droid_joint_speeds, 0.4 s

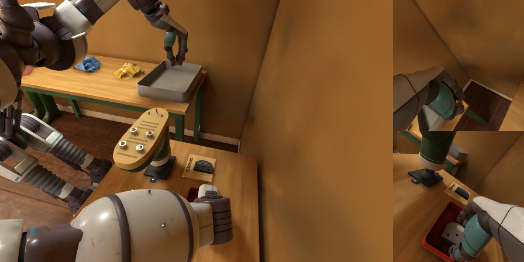R joints -50 128 53 89 139 -43 -76, 735 -270 24, -1 0 -100, 14 99 0, 66, tips 21 14 153, 30 101 155, 6 101 154. L joints 164 40 -112 128 93 -103 131, 582 158 388, 0 1 -100, -59 -81 -1, 7, tips 21 -42 153, 34 -67 154, 9 -71 154. Torso joints 388. Camera 699 -570 632, -2 77 -64, 100 6 5

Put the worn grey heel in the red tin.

[0.00, 0.00, 0.00, 0.00, 0.00, 0.00, 0.00, 0.44, 0.000, 0.005, 0.000, 0.000, -0.007, 0.000, 0.002, 0.000, -0.001, 0.00, 0.00, 0.00, 0.00, 0.00, 0.00, 0.00, 1.00, -0.004, -0.002, 0.000, -0.002, 0.002, 0.000, 0.000, 0.000, 0.000, 0.000]
